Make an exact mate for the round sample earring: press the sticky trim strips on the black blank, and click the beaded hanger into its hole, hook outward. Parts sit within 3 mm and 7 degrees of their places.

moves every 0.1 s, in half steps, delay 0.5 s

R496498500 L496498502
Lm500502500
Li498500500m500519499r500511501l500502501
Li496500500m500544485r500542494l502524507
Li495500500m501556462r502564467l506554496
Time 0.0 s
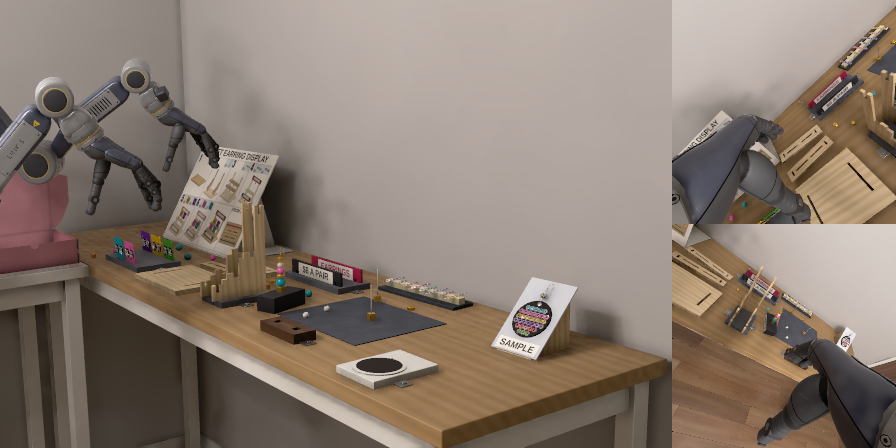C510 R401567683500600500589500545096t515488623i521606624m504606625r487607622l472604602e332574656 L418560789500600500411500455096t515512623i521394624m504394625r487393622l472396602e332556782

L498500500m502543456r503553448l507562468
Li498500500m502519467r502525453l504539454
Lm501504486r501504475l502513462
Lm501501494l500499484
Lm500500496r500499497l501500495
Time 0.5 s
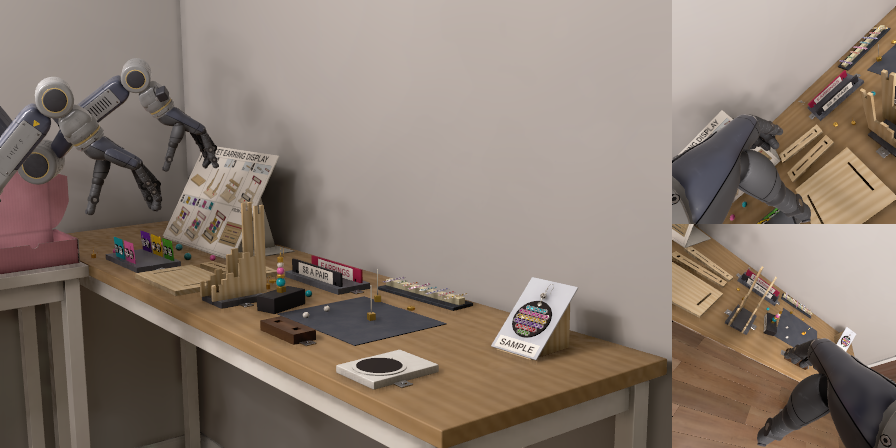C510 R401567682500600500589500545096t515488623i521606624m504606625r487607622l472604602e332574656 L418560789500600500411500455087t515512623i518395624m504426618r487421621l473409608e332556782

L496498502r500500498 B501499499
Lm500500498l500500498 B504495498
B508489496
Ll500500499 B511483494
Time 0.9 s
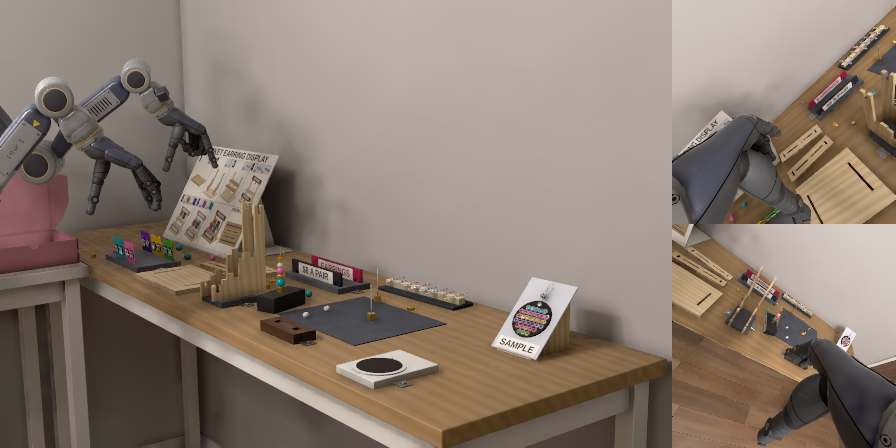C510 R401567682500600500589500545096t515488623i521606624m504606625r487607622l472604602e332574656 L418560789500600500411500455072t515512623i516395624m506456578r490460568l478461563e332556782

B515478492
B518473490
B522469489
B524464487
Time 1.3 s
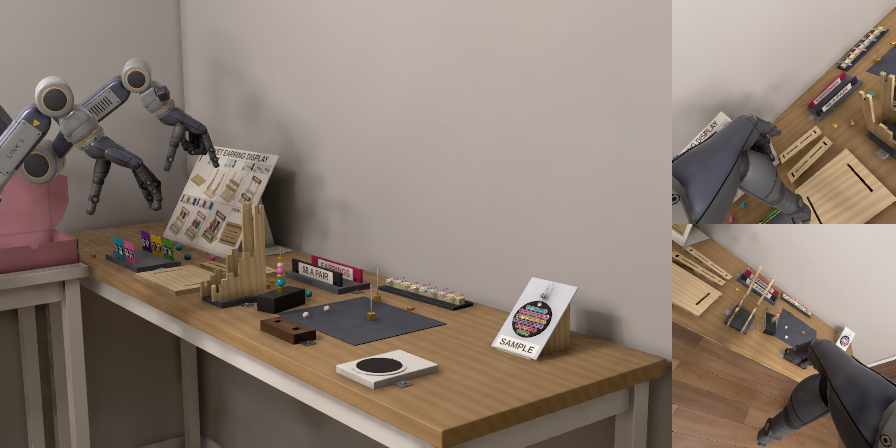C510 R401566682500600500589500545096t515488623i521606624m504606625r487607622l472604602e333574655 L418560788500600500411500455072t515512623i516395624m506456575r490460566l479461561e333556782

R498500500 B527460485
B530456484
B532453483
B534450481
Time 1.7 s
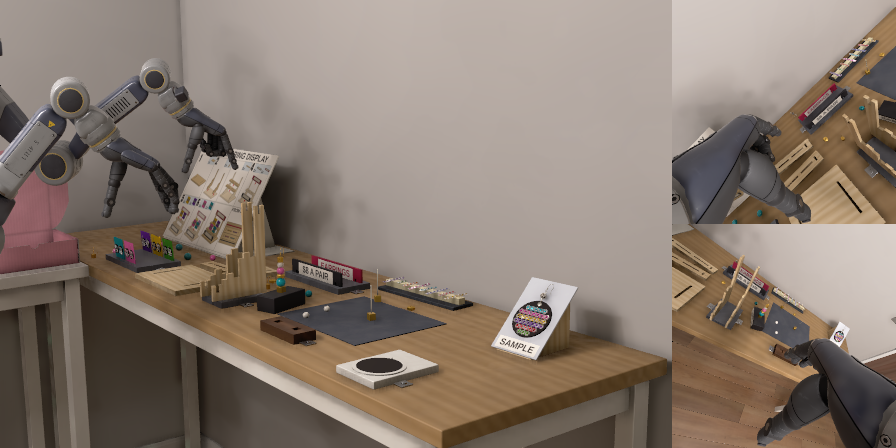C510 R412567672500600500590500543096t515488623i521606624m504606625r487607622l472604602e341574649 L432560778500600500409500458072t515512623i516395624m506456575r490460566l478461560e345556775

B535447480
B537445480
B538443480
B539442479
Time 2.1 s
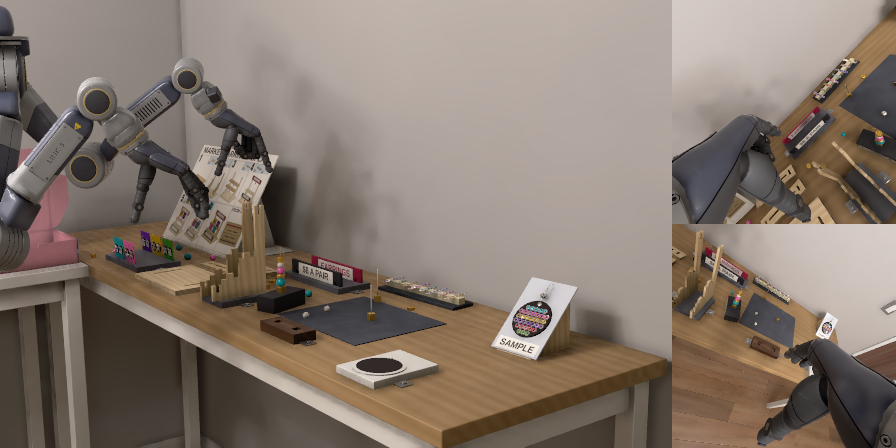C510 R427567658500600500592500539096t515488623i521606624m504606625r487607622l472604602e356574636 L451560762500600500408500461072t515512623i516395624m506456575r490460566l478461560e366556762

B539442478
B540442478
B540441478
B539442479
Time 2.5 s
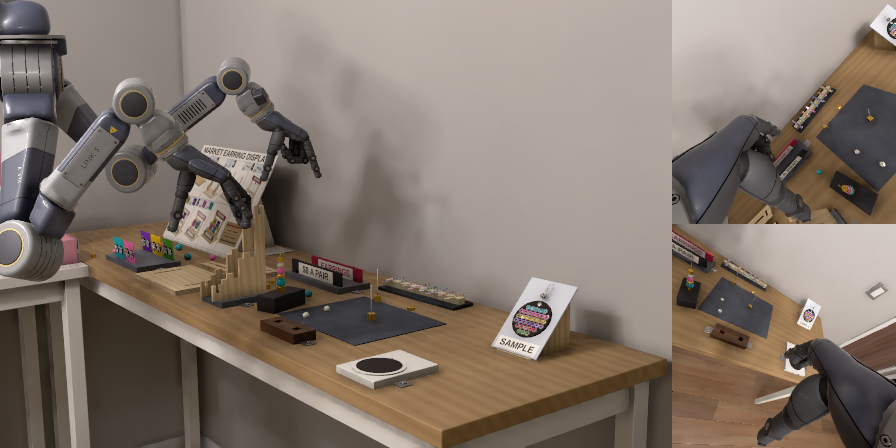C510 R450567632500600500595500532096t515488623i521606624m504606625r487607622l472604602e376574618 L482560735500600500405500468072t515512623i516395624m506456574r490460566l478461560e393556743

B537444479
B536446480
B535448481
B534450482
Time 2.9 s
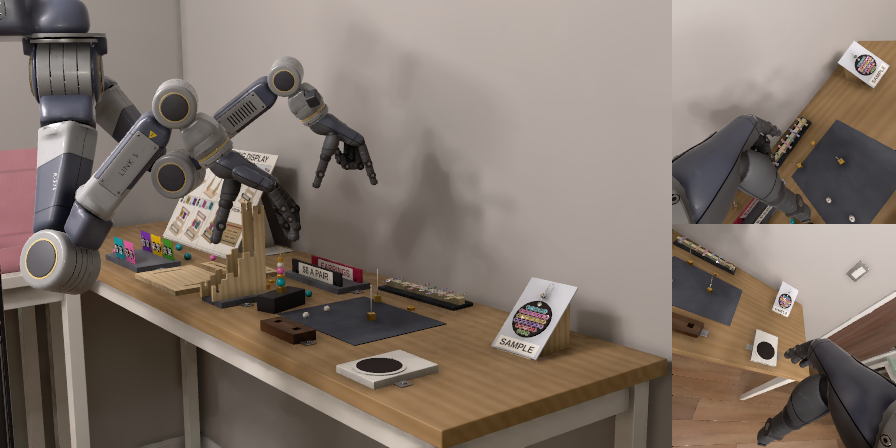C510 R471567605500600500597500526096t515488623i521606624m504606625r487607622l472604602e396574596 L510560705500600500403500474072t515512623i516395624m506456575r490460566l478461560e421556720

B532453483
B529457484
B526462486
B523466487
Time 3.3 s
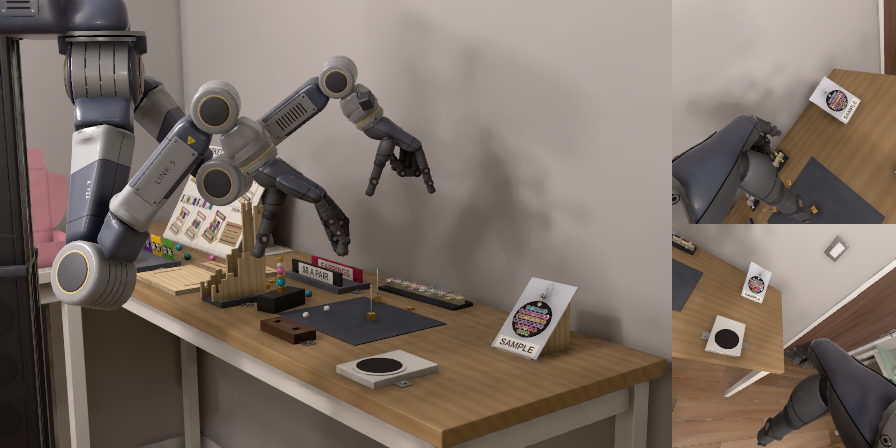C510 R488567581500600500598500520096t515488623i521606624m504606625r487607622l472604602e414574574 L532560679500600500402500480072t515512623i516395624m506456575r490460566l478461560e447556695

B520470489
B517475491
B514480493
B511485494
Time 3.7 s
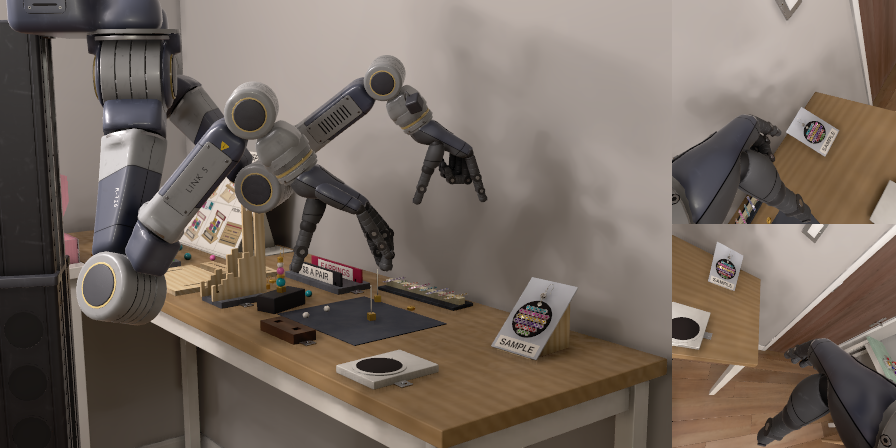C510 R504567555499600500599500515096t515488623i521606624m504606625r487607622l472604602e428574554 L553560650500600500401500486072t515512623i516395624m506456575r490460566l478461560e468556674

B507491496
B503496498
hold
hold
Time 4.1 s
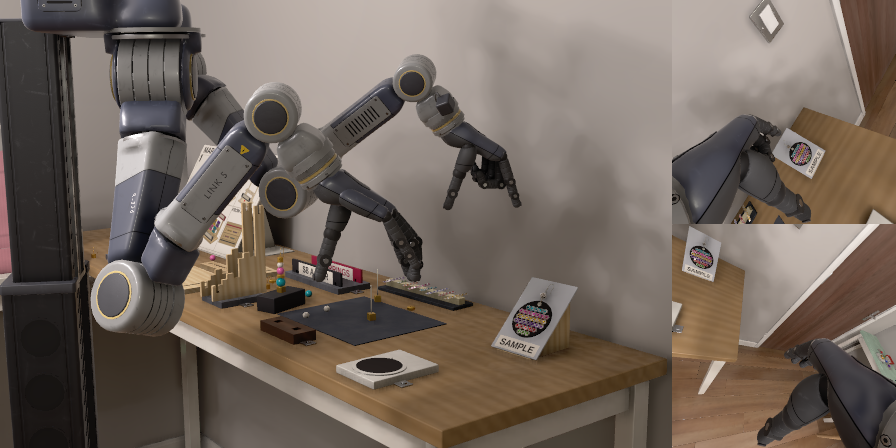C510 R511567540500600500599500511096t515488623i521606624m504606625r487607622l472604602e436574541 L564560634500600500401500489072t515512623i516395624m506456574r490460566l478461560e480556660

hold
hold
hold
hold
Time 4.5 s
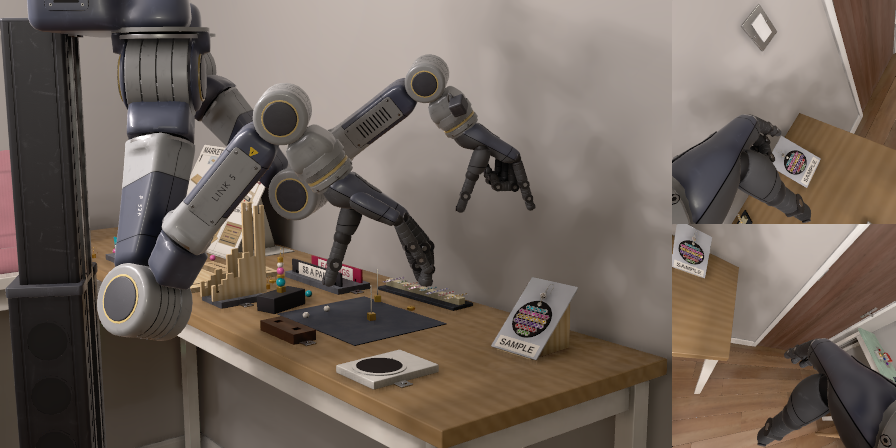C510 R513567536500600500599500510096t515488623i521606624m504606625r487607622l472604602e439574537 L567560629500600500401500490072t515512623i516395624m506456574r490460566l478461560e485556654

hold
hold
hold
L496490512500498500500t500498501i500502501
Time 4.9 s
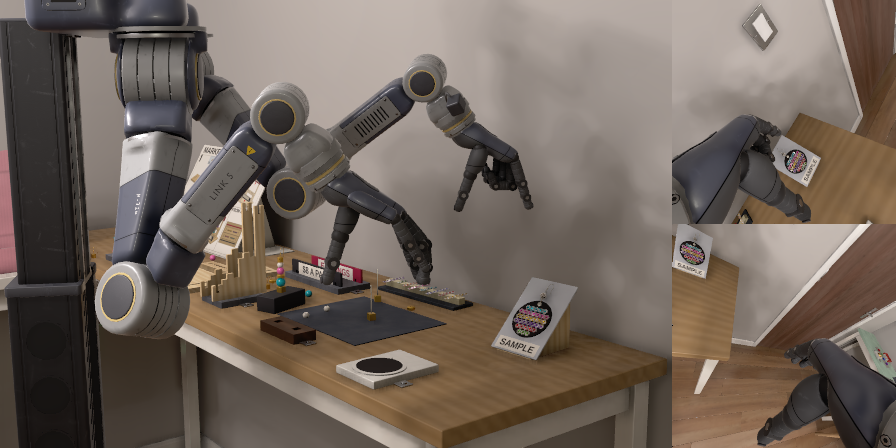C510 R513567537500600500599500510096t515488623i521606624m504606625r487607622l472604602e439574537 L567560630500600500401500490072t515512623i516395624m506456574r490460566l478461560e485556654

L493484526500496500500t500490501i499510501
L490496552500494500500t500488501i499511501
L485514576500492500500t500486501i500513500
L481528591500488500500i500513490
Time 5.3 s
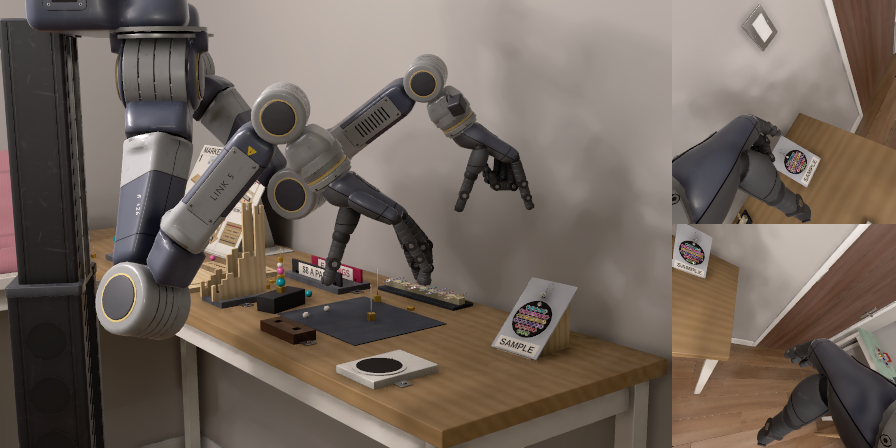C510 R513567537500600500599500510096t515488623i521606624m504606625r487607622l472604602e439574537 L567560630500600500401500490072t515512623i516395624m506456574r490460566l478461560e485556654

L481538597500486500500i500513485
L481542597500488500500t500500497i501510484
L483544595500488500500t500496493i500503492
L483546595500486500500t501490486i501501496
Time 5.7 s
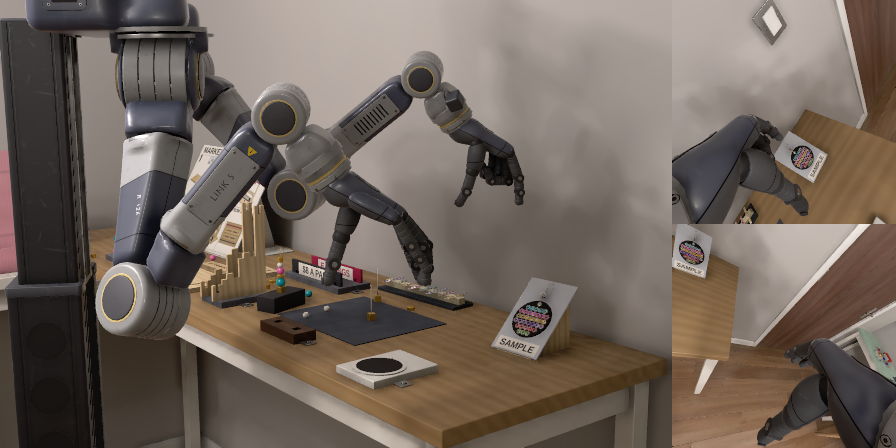C510 R513567536500600500599500510096t515488623i521606624m504606625r487607622l472604602e439574537 L566559638500600500401500486058t515504624i515405625m506456574r490460566l478461560e485557656

L481546595500486500500t501488488i500501499
L481548595500488500500t500488499i501508497m500500498r500499498l501500498
L483548595500488500500t499501500i500501500m499500500r500499500l501500500
L483548595500488500500t499501496m499500500
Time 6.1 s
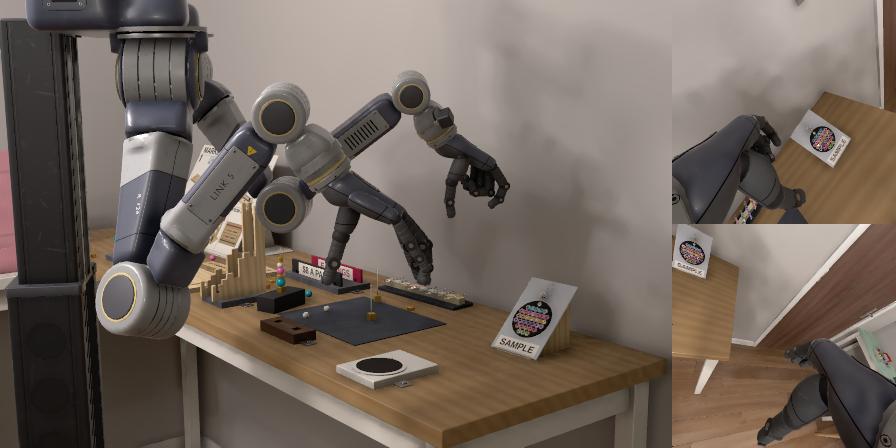C510 R513567537500600500599500510096t515488623i521606624m504606625r487607622l472604602e439574537 L562568659500600500403500477042t515496624i516421610m506456574r490460566l478461560e478564664

L481550593502488498500t499497495i500503499m500500499r500500499l500500499
L481550593502488498500t500503496i500498500m501500500r500500501l500500501
L483550593500488500500t501501496
L483550593500486500500m500500501r500500501l500500501
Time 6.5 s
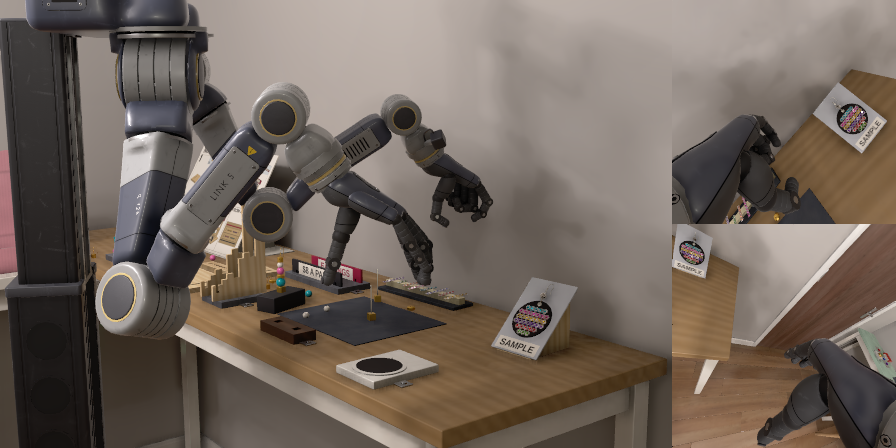C510 R513567537500600500599500510096t515488623i521606624m504606625r487607622l472604602e439574537 L559577677500600500405499468029t516484613i516423607m506456574r490460566l479461559e470569670

L483550591500486500500
L483552591500488500500
L483554589500488498500
L483554587502488498500
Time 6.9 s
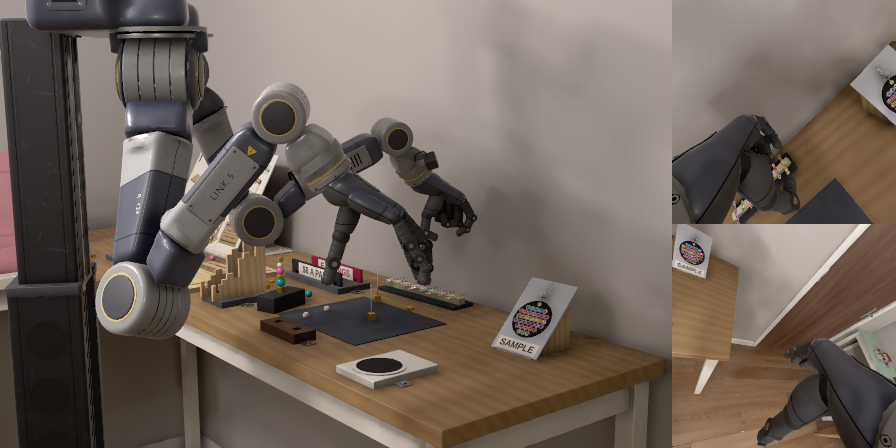C510 R513567537500600500599500510096t515488623i521606624m504606625r487607622l472604602e439574537 L555590701500600500409500458028t515484610i516425607m506456573r490460565l479461559e464572674

L483554583502488500500
L486552570500490500500
L488548552500494498500
L493538530502496498500
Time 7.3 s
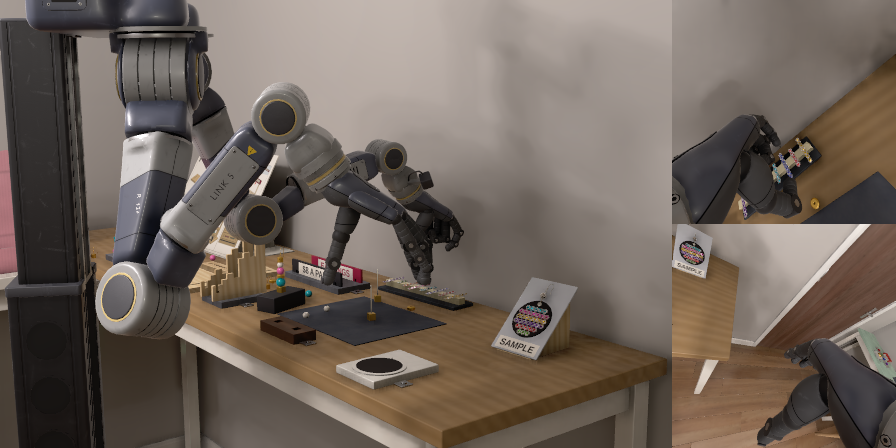C510 R513567537500600500599500510096t515488623i521606624m504606625r487607622l472604602e439574537 L552602722499600499414499450030t517485607i516422607m506456574r490460566l479461560e462573677

L496528514502498500500
L498514504
hold
hold
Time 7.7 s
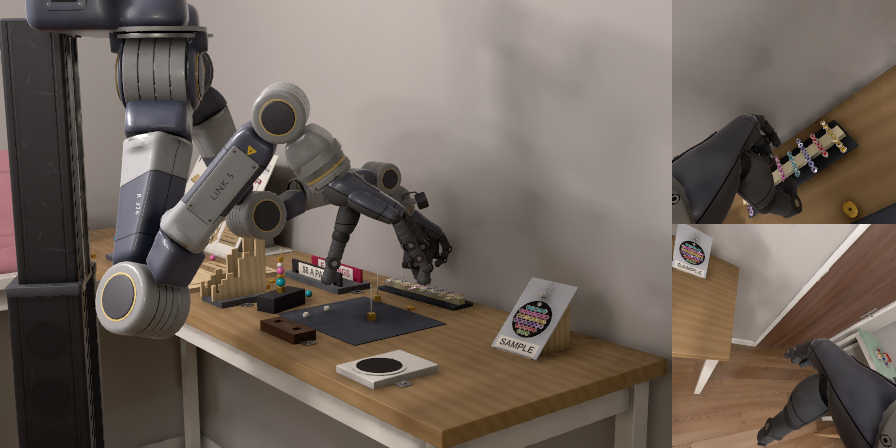C510 R513567537500600500599500510096t515488623i521606624m504606625r487607622l472604602e439574537 L549614739500600499418499443030t516485607i516422607m506456574r490460566l479461560e463572682

hold
hold
L496498500
hold
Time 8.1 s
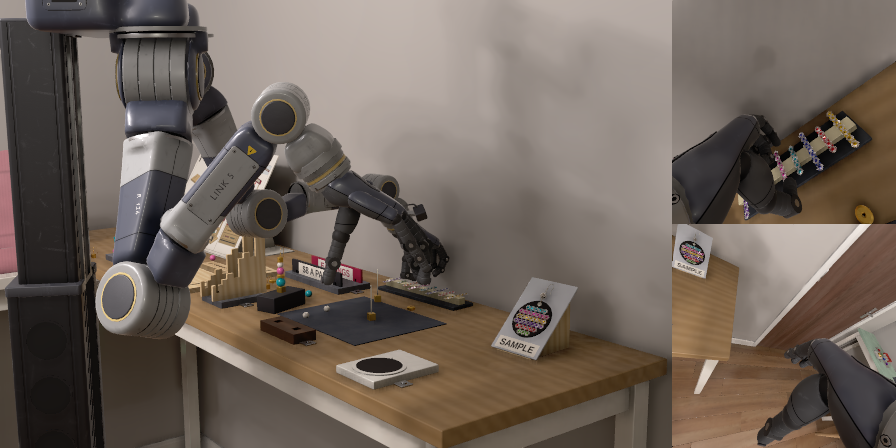C510 R513567537500600500599500510096t515488623i521606624m504606625r487607622l472604602e439574537 L549619742500600500419500442030t516485607i516422607m506456574r490460566l479461560e463571683

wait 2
L506510498500498500500
L512522496
L508524496
L502520498
L500512498
hold
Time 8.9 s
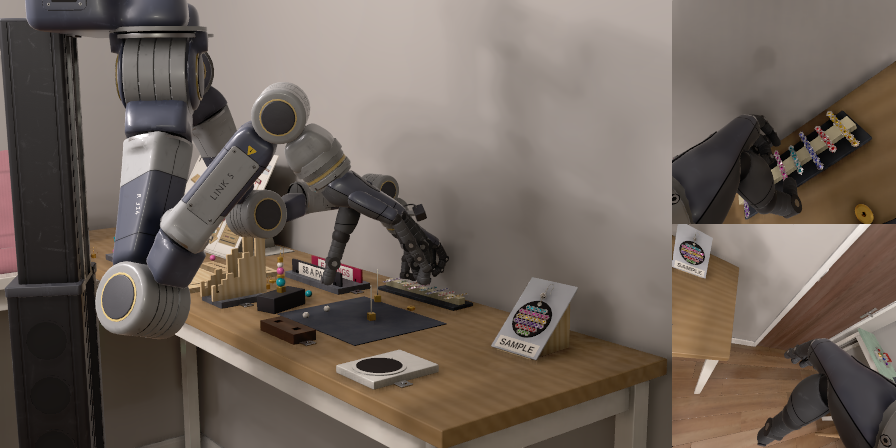C510 R513567537500600500599500510096t515488623i521606624m504606625r487607622l472604602e439574537 L548620742500600500419500442030t516485607i516422607m506456574r490460566l479461560e463571683

L498498500
hold
hold
hold
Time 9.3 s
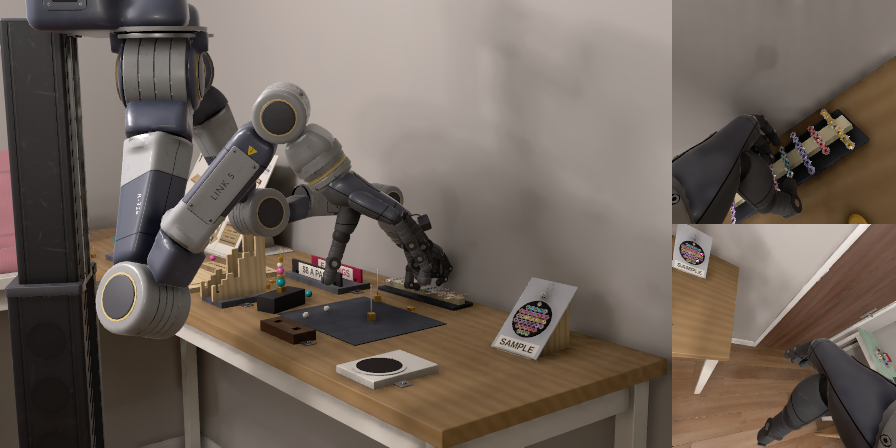C510 R513567537500600500599500510096t515488623i521606624m504606625r487607622l472604602e439574537 L550625741500600500419500441030t516485607i516422607m506456574r490460566l479461560e464571683

Lt500495499i500505500
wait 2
Li500501500
Li501503499m500500499r500500499l500500499
Lt500496499i501505498m500500497r500500497l501500497
L498494498
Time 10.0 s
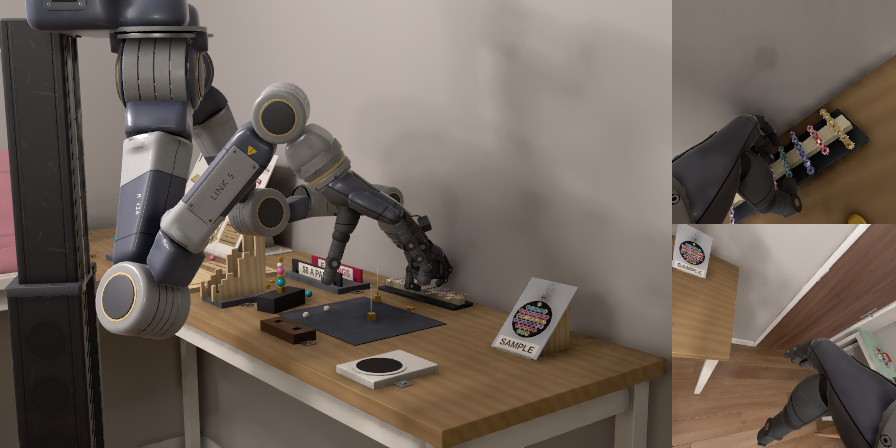C510 R513567537500600500599500510096t515488623i521606624m504606625r487607622l472604602e439574537 L550625741500600500419500441027t516482607i516424607m506456574r490460566l479461560e464571683

L498484492500502500500t500495499m500500497r500500497
L499476474500510500500m500500497r500500497l501500497
L500472448500520500500m500500497
L496476428500528500500m500500497r500500497
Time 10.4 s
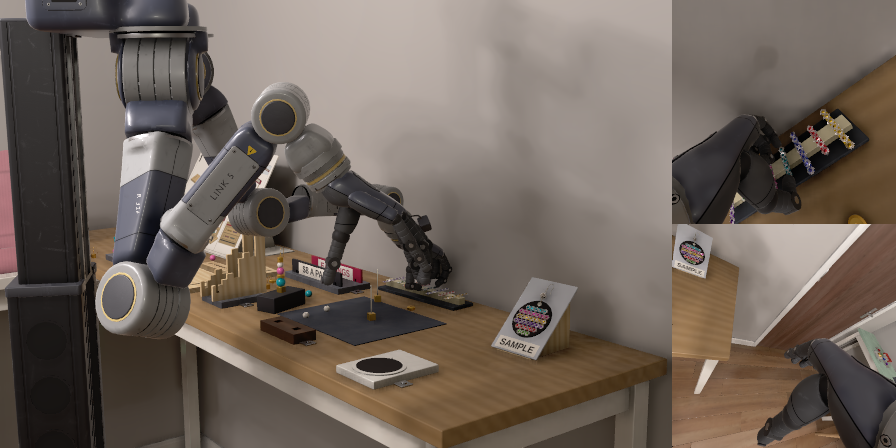C510 R513567537500600500599500510096t515488623i521606624m504606625r487607622l472604602e439574537 L550625741500600500419500441026t516481606i516425608m506456574r490460566l479461559e464571683

L493482414500532500500m500500497r500500497l500500498
L489488408498534500500
L489490408498536500500m500500497r500499497l500500498
L487492410500536500500
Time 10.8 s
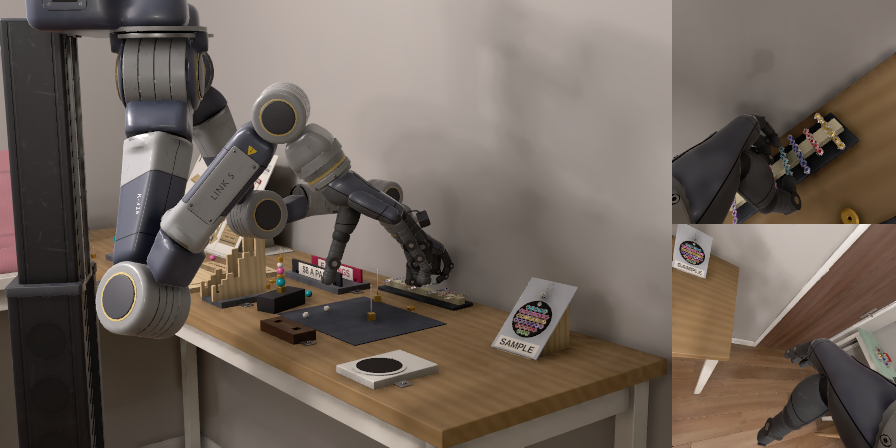C510 R513567537500600500599500510096t515488623i521606624m504606625r487607622l472604602e439574537 L551621737500600500416500446026t516481607i517425607m506456570r490460562l479461556e463571682

L485496409500536500500
L483496409498536500500m500499498r499499499l500499499
L483496409498536500500
L481498411498536500500
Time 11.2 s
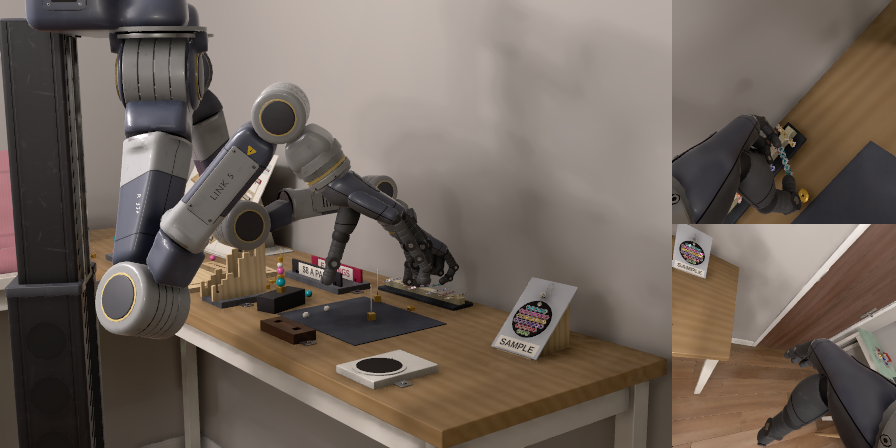C510 R513567537500600500599500510096t515488623i521606624m504606625r487607622l472604602e439574537 L549618720500600500406500465026t516481607i517425607m506456567r491460559l479461554e456575677

L479498411498536500500r500498499l500499499
L477498411500534500500
L477500411500534500500
L475502411498536500500
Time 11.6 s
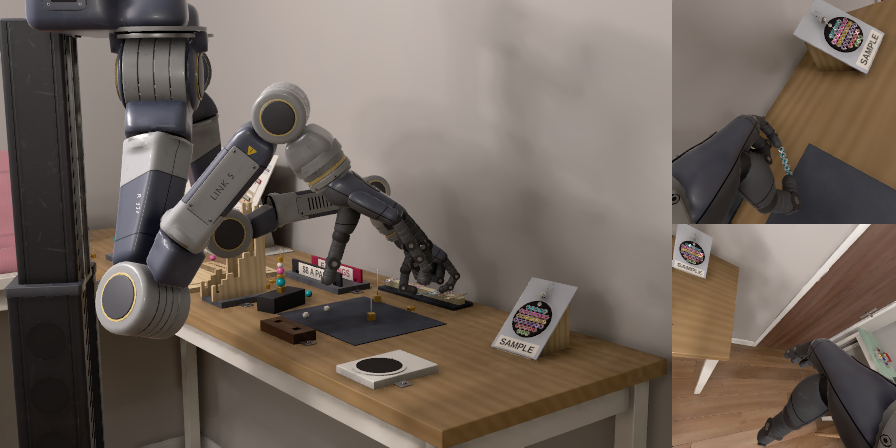C510 R513567537500600500599500510096t515488623i521606624m504606625r487607622l472604602e439574537 L546617697500600500400500496026t516481607i517425607m506456564r490459557l479460552e449578674

L475500413498536500500
L473502413500536500500
L473502413500536500500
L469504413498536500500
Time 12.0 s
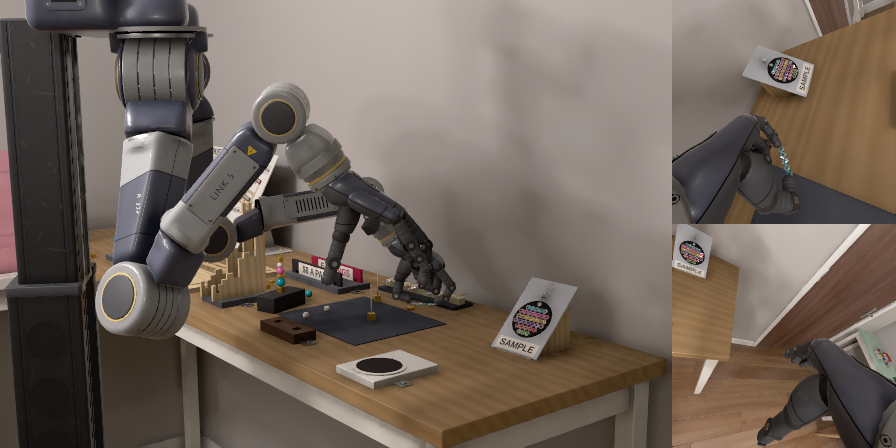C510 R513567537500600500599500510096t515488623i521606624m504606625r487607622l472604602e439574537 L542616680500600500402500520026t516481607i517425607m506455563r490457556l478459551e443579671

L467504413498534500500
L467506417500534500500
L467508419500534500500
L467514425498532500500
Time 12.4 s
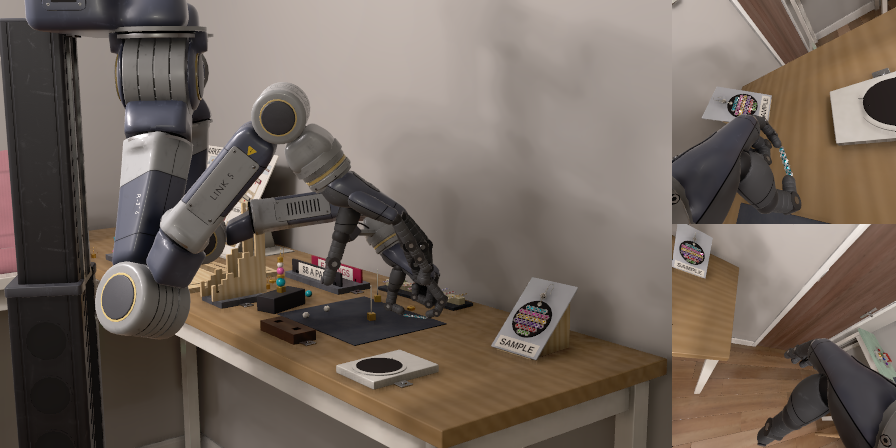C510 R513567537500600500599500510096t515488623i521606624m504606625r487607622l472604602e439574537 L537617660500600500411500546026t516481607i517425607m506455563r490457556l478459551e439579670

L468518437498526500500
L475522457500518500500
L485524477500512500500
L492518490
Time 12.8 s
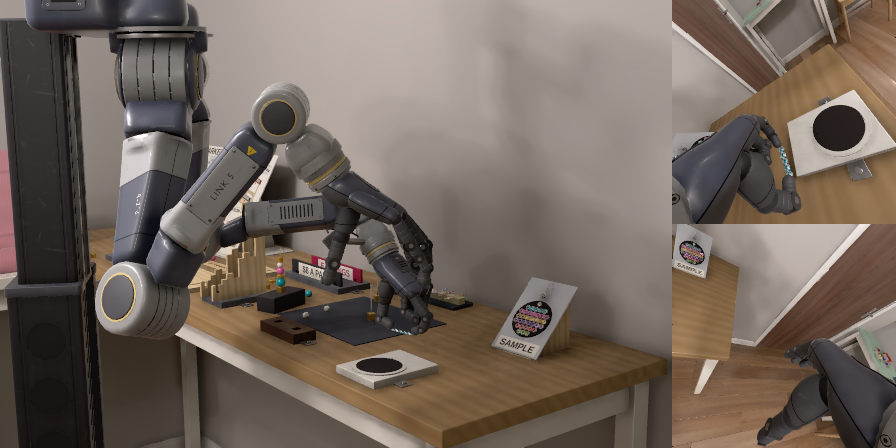C510 R513567537500600500599500510096t515488623i521606624m504606625r487607622l472604602e439574537 L529618638500600500429500571026t516481607i517425607m506455563r490457556l478459551e437579670

L496506498
hold
L498500502
hold
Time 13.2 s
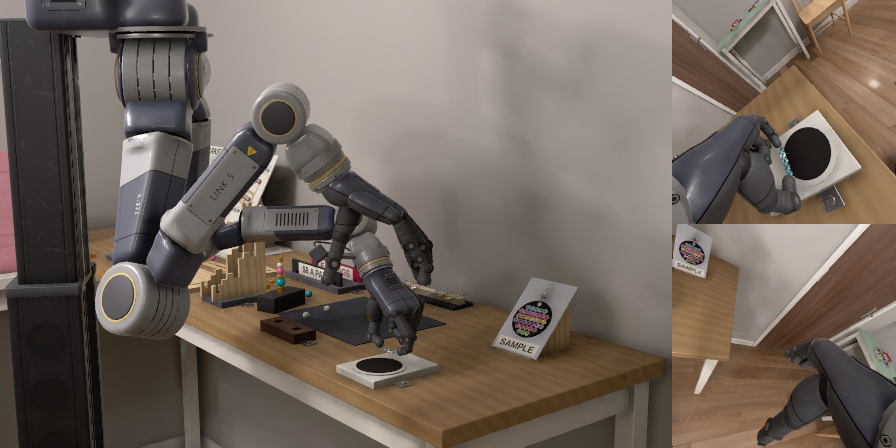C510 R513567537500600500599500510096t515488623i521606624m504606625r487607622l472604602e439574537 L523623625500600501443500582026t516481607i517425607m506455563r490457556l478459551e437579670

L498500500
L500500498
L500502496
L500504498
L500506500
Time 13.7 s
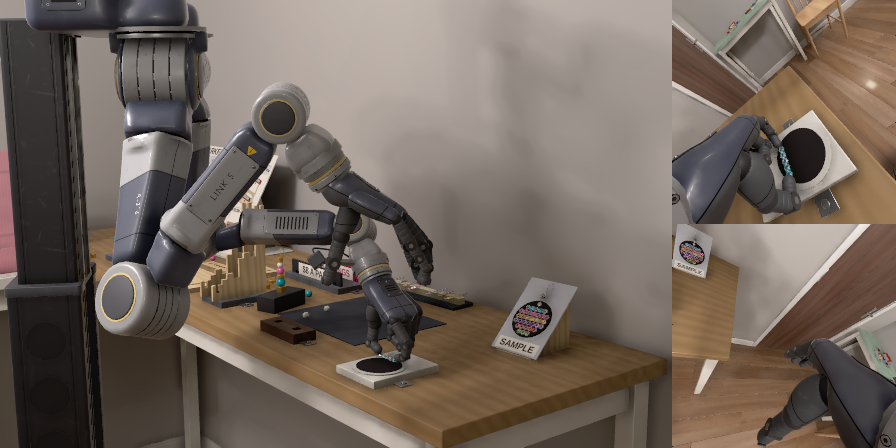C510 R513567537500600500599500510096t515488623i521606624m504606625r487607622l472604602e439574537 L522625625500600500444500583026t516481607i517425607m506455563r490457556l478459551e437579670

L498506502
L498506502
hold
hold
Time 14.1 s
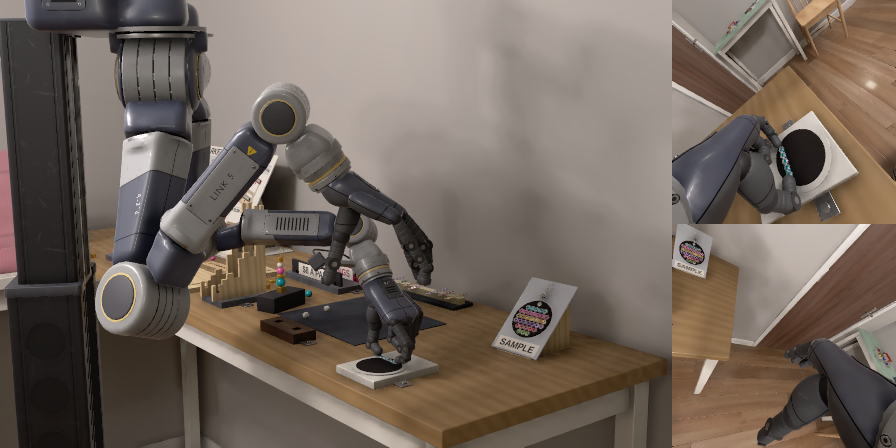C510 R513567537500600500599500510096t515488623i521606624m504606625r487607622l472604602e439574537 L523625624500600500444500583026t516481607i517425607m506455563r490457556l478459551e437579670

Lt500496499i500504500l500499500
Lt500499500i500501500l500499500
Lt500501500i500499500l500501500
Lt499502501i500498500l500501500
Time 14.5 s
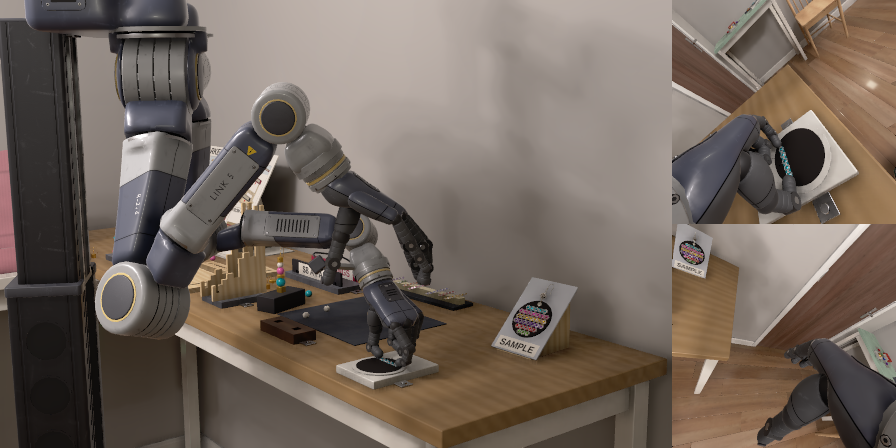C510 R513567537500600500599500510096t515488623i521606624m504606625r487607622l472604602e439574537 L523626624500600500444500583026t516481607i517425607m506455563r490457556l478459551e437579670

Lt499503501i500497500
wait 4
L496494504t500503500
L498484506500498500500
L501468518498492500500t500501500m500501503r500501502l501500501
L505454534498486500500m500500506r500503504l501501503
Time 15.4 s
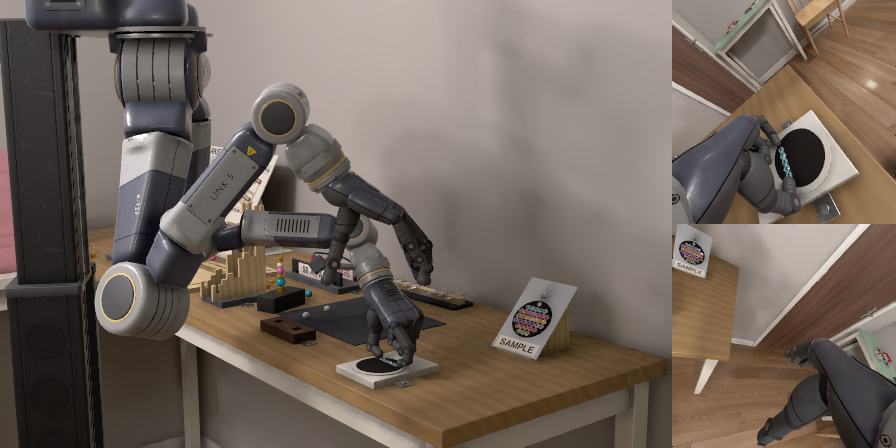C510 R513567536500600500599500510096t515488623i521606624m504606625r487607622l472604602e439574537 L523626624500600500444500583029t516483607i516422607m506455563r490457556l478459551e438579670

L508454560500478500500m500500506r500501505l501502504
L511462580500470500500m500500506r500501503l501501506
L513470590500466500500m500501505r500500502
L515476593500464500500m500501504r500500502l500500503
L515480593500464500500m500500503r500500502l500500502
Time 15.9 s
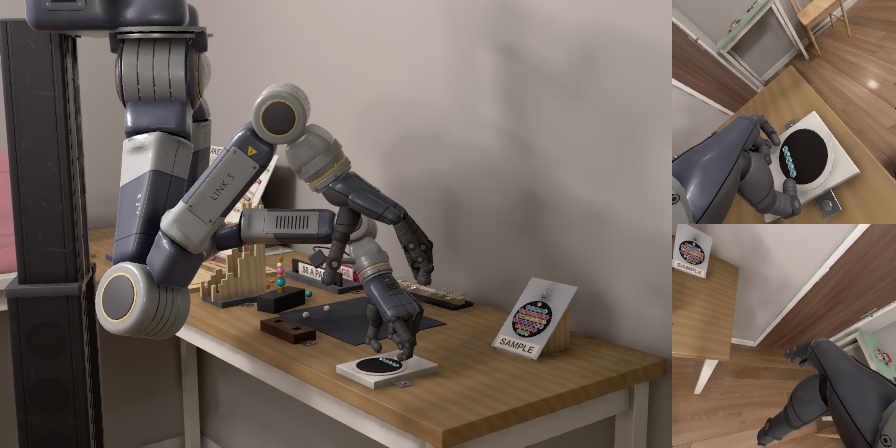C510 R513567537500600500599500510096t515488623i521606624m504606625r487607622l472604602e439574537 L523623625500600500442500581032t516485607i516422607m506455563r490457556l478459551e437579670

L515484593500466500500r500500502l500500502
L513486590502466500500m500500501r500500502
L513488590502464500500r500500502
L515490591500464500500r500500502
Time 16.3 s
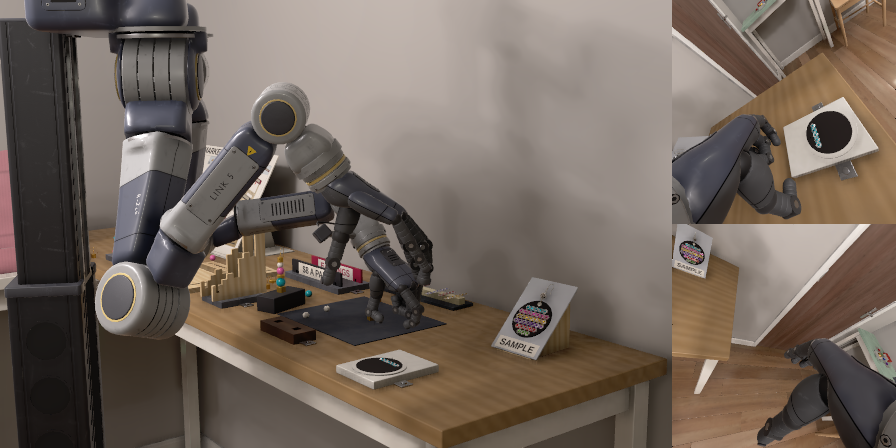C510 R513567537500600500599500510096t515488623i521606624m504606625r487607622l472604602e439574537 L525615639500600499428501570031t515485607i516422607m506456570r490459561l479461556e434580670

L515490593500466500500
L513492592500466500500r500501501
L513494590500464500500
L515496591502464500500
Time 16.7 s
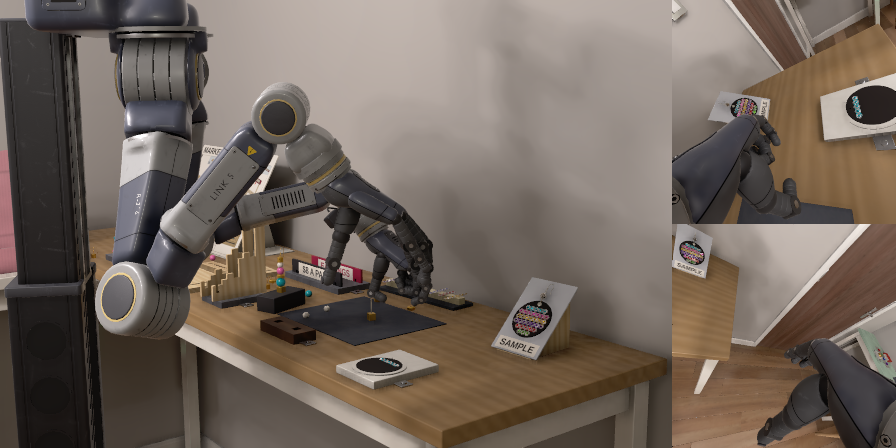C510 R513567537500600500599500510096t515488623i521606624m504606625r487607622l472604602e439574537 L530611662500600499410500545031t515485607i516422607m506456574r490459564l478461559e434580669

L515496591502466500500
L513498590500466500500
L513500590500464500500
L515500591502464500500
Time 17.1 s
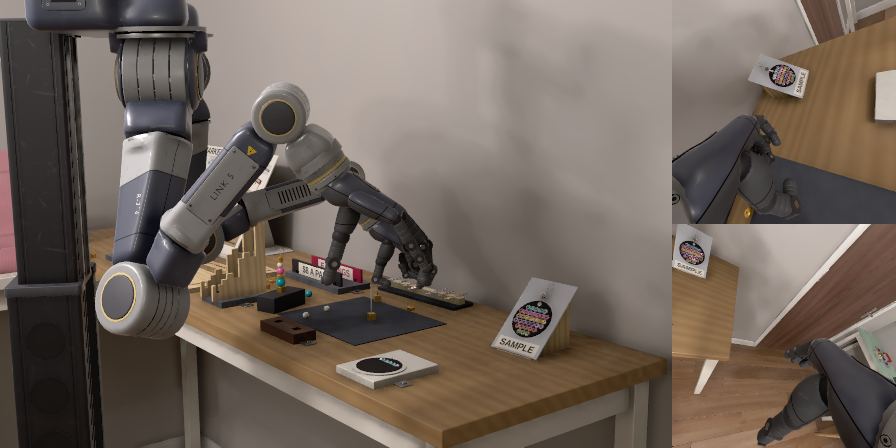C510 R513567537500600500599500510096t515488623i521606624m504606625r487607622l472604602e439574537 L533609682500600499402500519031t515485607i516422607m506457574r490459565l479461559e437579670

L515502591502466500500
L513504590500464500500
L513506588502464498500
L513510588502466498500
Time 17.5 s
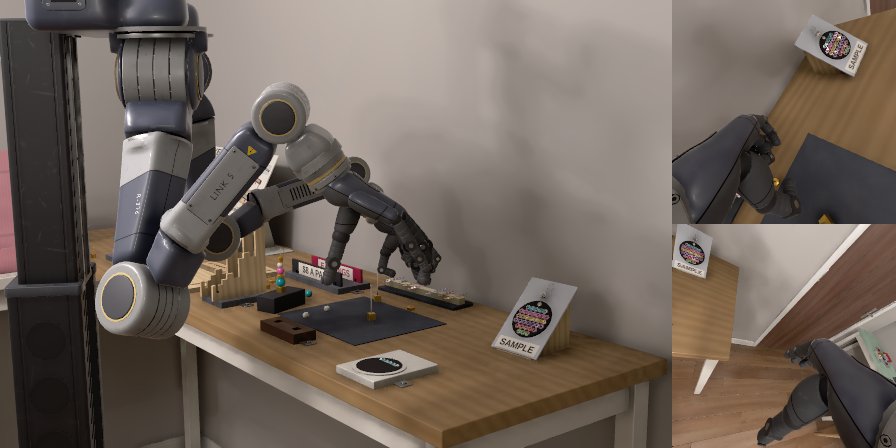C510 R513567537500600500599500510096t515488623i521606624m504606625r487607622l472604602e439574537 L537608703500600499400500491031t516485607i516422607m506457574r490460566l479461559e444579672

L513514584500468500500
L512518572500472500500
L508522556502478500500
L503524536502486500500
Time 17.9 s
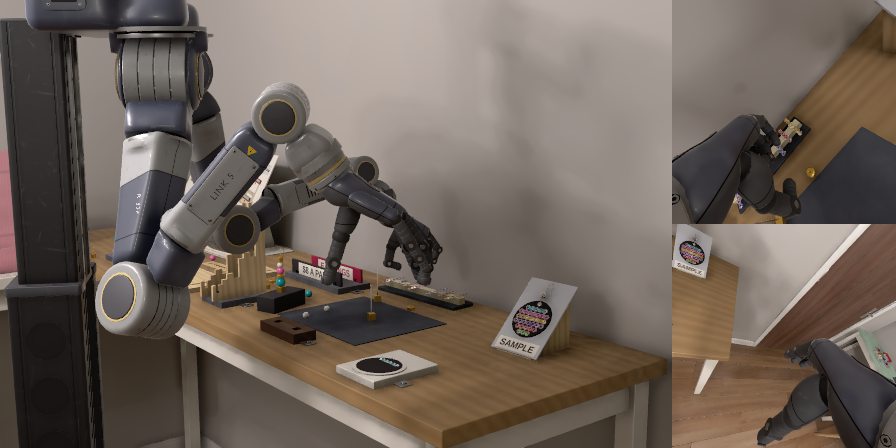C510 R513567537500600500599500510096t515488623i521606624m504606625r487607622l472604602e439574537 L540609721499600499405499468031t516485607i516422607m506457574r490460566l479461559e452576677

L499520518502492500500
L500512506
hold
hold
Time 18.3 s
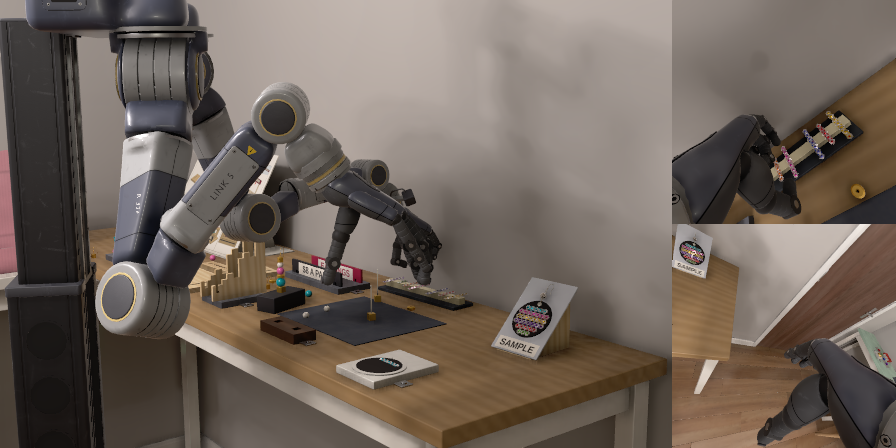C510 R513567537500600500599500510096t515488623i521606624m504606625r487607622l472604602e439574537 L544612742500600499418499443031t516485607i516422607m506457574r490460566l479461559e461573682

hold
L500504498t500504507i499496508
L502510498
L504514498i499496507
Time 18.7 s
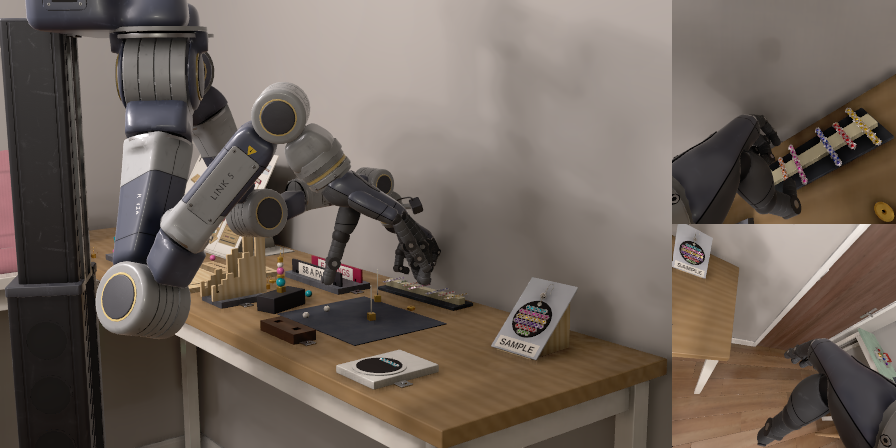C510 R513567537500600500599500510096t515488623i521606624m504606625r487607622l472604602e439574537 L545617747500600499423499437031t516485607i516422607m506457574r490460566l479461559e463571684

L502514498500498498500t499502502i499498502
L500514498
L498514500
L498512500
L498512500
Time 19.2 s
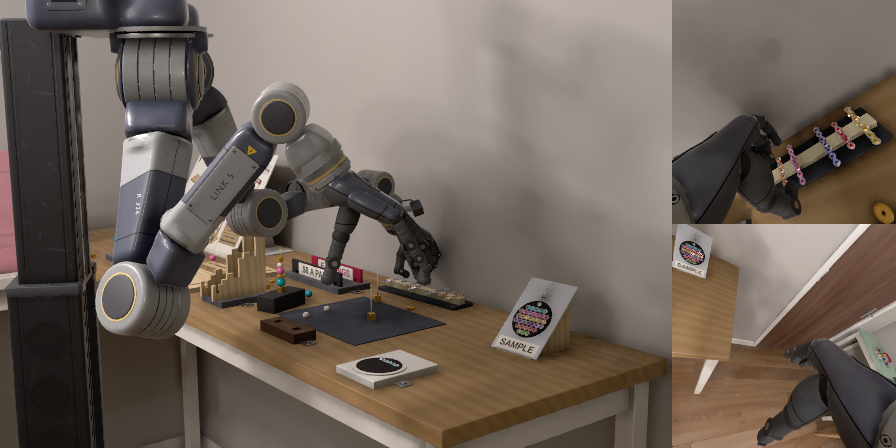C510 R513567537500600500599500510096t515488623i521606624m504606625r487607622l472604602e439574537 L545618747500600500422499437036t516488613i516418614m506457574r490460566l479461559e463571684

hold
hold
Lt501497497i501504494
Lt501497499i501502500
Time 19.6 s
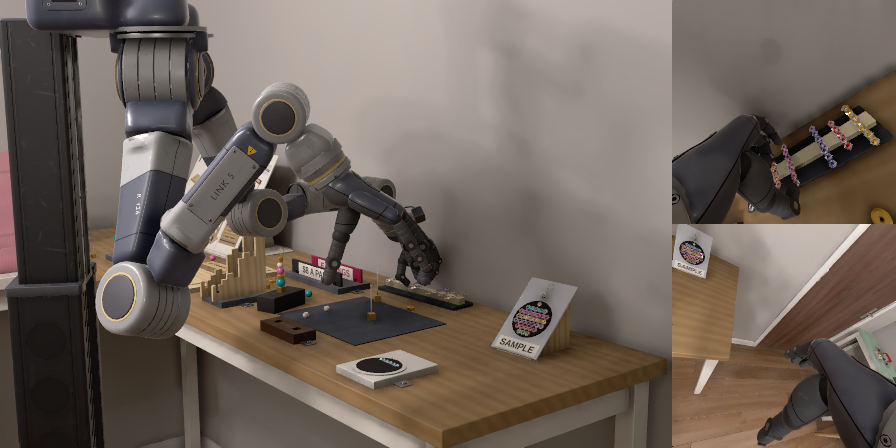C510 R513567537500600500599500510096t515488623i521606624m504606625r487607622l472604602e439574537 L546621747500600500423500436038t515490615i515416616m506457574r490460566l479461559e463571684

Lt501495499i501505500m500500498r500500499l500500499
Lt500493500i501507502m500500497r500500497l501500497
L498500498m500500497
L500490494500502500500i500507499m500500497r500500497
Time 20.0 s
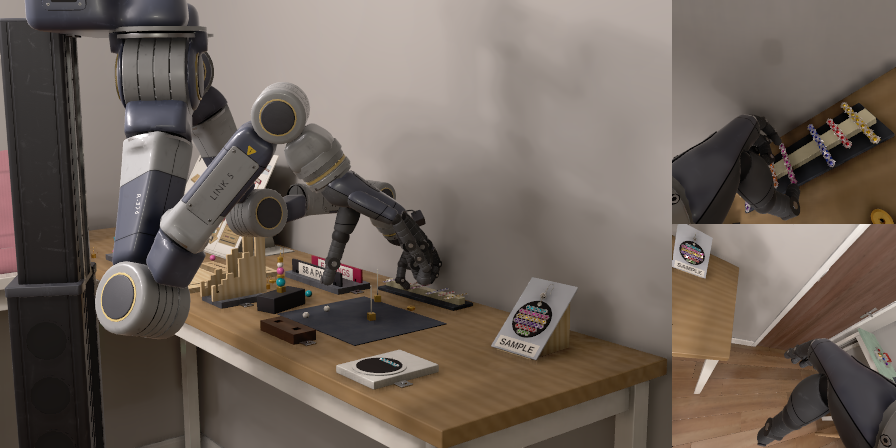C510 R513567537500600500599500510096t515488623i521606624m504606625r487607622l472604602e439574537 L546623747501600500423500436039t515490615i515416615m506457574r490460566l479461559e463571684

L501480484500506500500m500500497r500500497l501500498
L499472458500516500500m500500497l501500498
L498472432500526500500m500500497r500500497l500500498
L495476414500532500500m500500497r500500497l500500498
